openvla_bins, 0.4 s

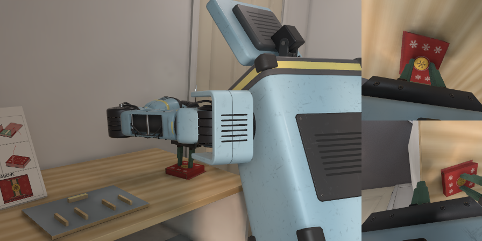R 149 126 1460, -18 98 -2, -54 -11 -84, 0. L 18 166 1372, -4 98 18, -83 -14 54, 38. Base. Camera 450, 4 -98 -18

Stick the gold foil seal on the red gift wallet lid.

128 128 128 128 128 128 1 128 128 128 128 128 128 102 128 128 128
